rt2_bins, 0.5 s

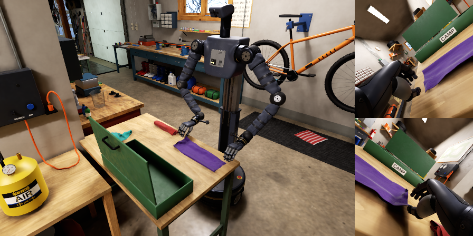R 410 -47 43, 61 2 -79, 79 3 61, 25, tips 15 27 124, 21 67 125, 4 67 125, -13 67 121, -27 69 109. L 406 348 43, 62 5 -78, -79 2 -62, 25, tips 15 -27 124, 21 -66 125, 4 -67 125, -12 -67 122, -27 -69 109. Base. Camera 1371 953 926, -59 -66 -46, -74 68 -2

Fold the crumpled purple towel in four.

0 122 119 153 128 128 128 168 128 126 128 128 130 128 128 131 128 128 131 128 128 130 128 121 136 153 128 128 128 167 128 130 128 128 126 128 128 125 128 128 125 128 128 126 128 128 128 128
